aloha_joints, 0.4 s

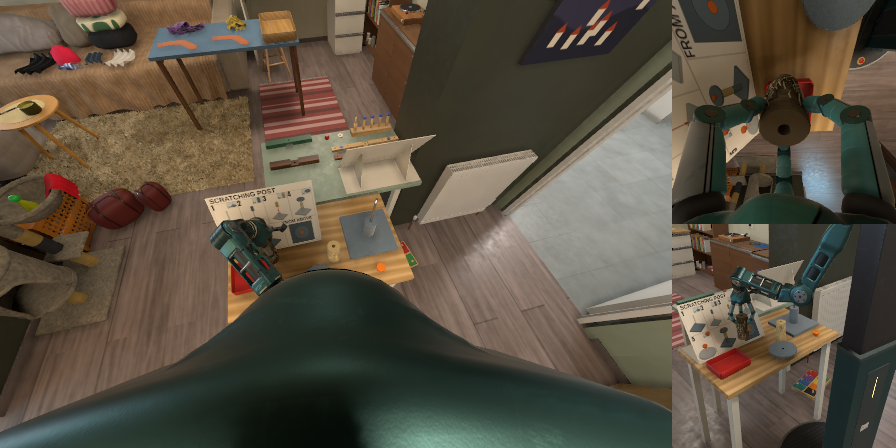R joints -43 17 89 -35 -87 -121, 436 240 219, 0 -1 -100, -93 36 0, 49, tips 0 -33 152, 29 17 152, -28 16 152. Torso joints 833. Base. Camera 97 -3 971, 50 -2 -87, -4 -100 0
[-0.742, 0.296, 1.554, -0.618, -1.511, -2.104, 0.33, 0.000, -0.033, 0.152, 0.029, 0.017, 0.152, -0.028, 0.016, 0.152, 0.833, 0.000, 0.000, 0.000]

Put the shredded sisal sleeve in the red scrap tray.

[-0.917, 0.391, 1.237, -0.657, -1.382, -1.900, 0.23, 0.000, -0.022, 0.149, 0.015, 0.008, 0.147, -0.015, 0.009, 0.147, 0.833, 0.000, 0.000, 0.000]
